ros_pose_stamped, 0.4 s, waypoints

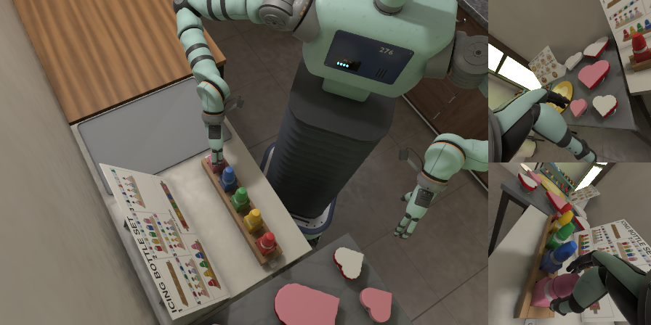R 304 -311 124, 0 0 -100, 94 33 0, 53, tips 12 6 104, 18 73 105, 4 72 105. L 374 209 245, 0 0 -100, -100 0 0, 81, tips 13 10 103, 18 -89 104, 3 -90 105. Base. Camera 800 -135 1137, -44 -8 -90, -31 95 7
right_pose: {position: {x: 0.3041, y: -0.3108, z: 0.1240}, orientation: {x: -0.579, y: -0.815, z: 0.001, w: 0.001}}
right_gripper: {position: 0.0532}
right_thumb: {thumb_x: 0.0124, thumb_y: 0.0065, thumb_z: 0.1045}
right_index: {index_x: 0.0179, index_y: 0.0726, index_z: 0.1055}
right_middle: {middle_x: 0.0041, middle_y: 0.0720, middle_z: 0.1054}
left_pose: {position: {x: 0.3743, y: 0.2092, z: 0.2446}, orientation: {x: 0.707, y: -0.707, z: -0.001, w: 0.001}}
left_gripper: {position: 0.0806}
left_thumb: {thumb_x: 0.0127, thumb_y: 0.0103, thumb_z: 0.1033}
left_index: {index_x: 0.0178, index_y: -0.0891, index_z: 0.1043}
left_middle: {middle_x: 0.0034, middle_y: -0.0896, middle_z: 0.1052}
base: {forward: 0.0000, left: 0.0000, turn_left: 0.000}

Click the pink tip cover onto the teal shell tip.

right_pose: {position: {x: 0.3039, y: -0.3103, z: 0.1354}, orientation: {x: -0.579, y: -0.815, z: 0.001, w: 0.001}}
right_gripper: {position: 0.0564}
right_thumb: {thumb_x: 0.0125, thumb_y: 0.0049, thumb_z: 0.1044}
right_index: {index_x: 0.0178, index_y: 0.0739, index_z: 0.1053}
right_middle: {middle_x: 0.0041, middle_y: 0.0732, middle_z: 0.1053}
left_pose: {position: {x: 0.3744, y: 0.2093, z: 0.2446}, orientation: {x: 0.707, y: -0.707, z: -0.001, w: 0.000}}
base: {forward: 0.0000, left: -0.0001, turn_left: 0.000}
